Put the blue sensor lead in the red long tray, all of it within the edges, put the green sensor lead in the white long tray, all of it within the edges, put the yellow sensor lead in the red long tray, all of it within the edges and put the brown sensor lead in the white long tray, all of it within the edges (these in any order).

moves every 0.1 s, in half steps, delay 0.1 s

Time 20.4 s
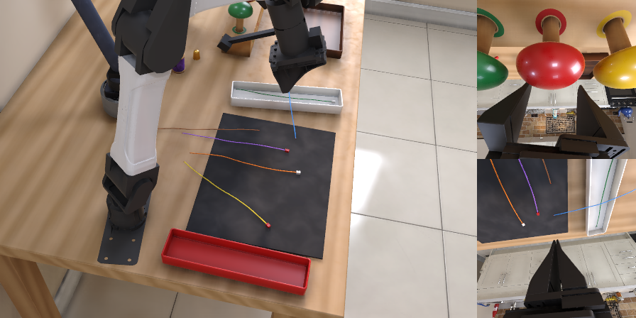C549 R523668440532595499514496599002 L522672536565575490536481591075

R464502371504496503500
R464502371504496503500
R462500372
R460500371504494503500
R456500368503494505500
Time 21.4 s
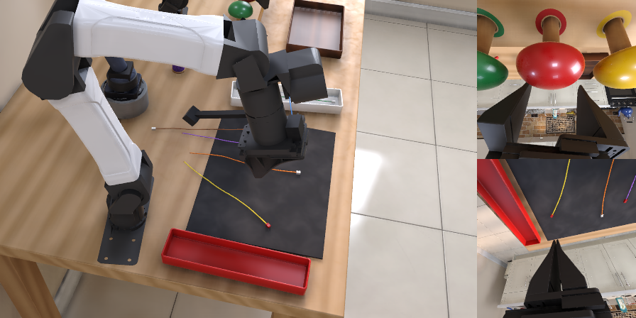C549 R510669389530595497524496597002 L522672536565575490536481591075

R488532393500488496500
R494536414498490496500
R495536436498492496500
R498530459500494496500
R498524479501496497500
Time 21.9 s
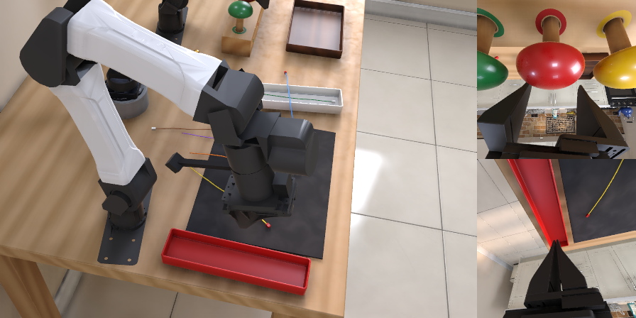C549 R504675366528596496526496596002 L522672536565575490536481591075

hold
R505508497
hold
hold
R501498515503492501514
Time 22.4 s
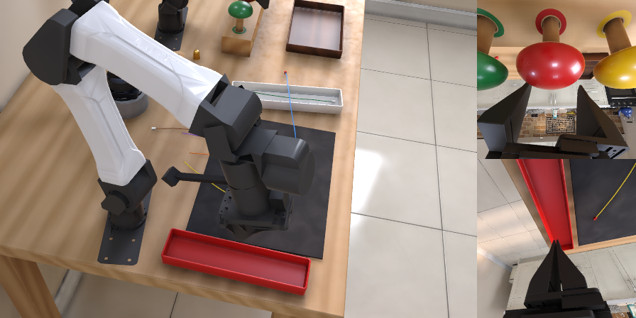C549 R503677363528596496526496597002 L522672536565575490536481591075

R499492534504484503518
R506484564503472501500
R516478592504458498504
R528480618503446496500
R536486634505438496500
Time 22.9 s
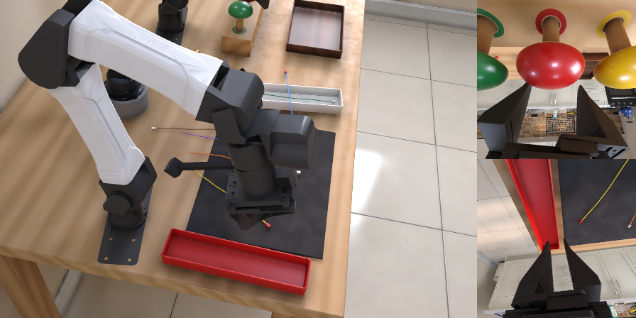C549 R505676370529596500513496599024 L522672536565575490536481591075

R541490645504434494500
R544494650505430493500
R545494652505428491500
R545496652506426490500
R542496651506424490500
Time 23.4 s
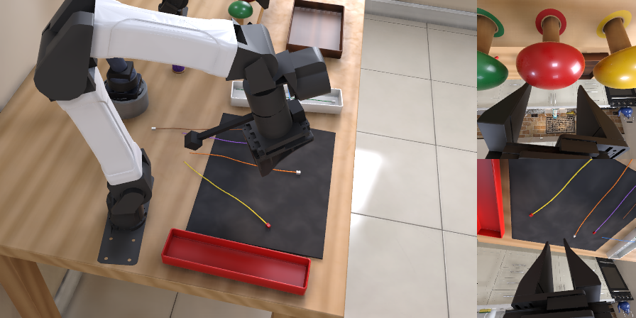C549 R513674400527595516464494593024 L522672536565575490536481591075

R540498652506422490500
R540498652507422492500
R538496651507422492500
R529498646505420496500
R521500643504420500500
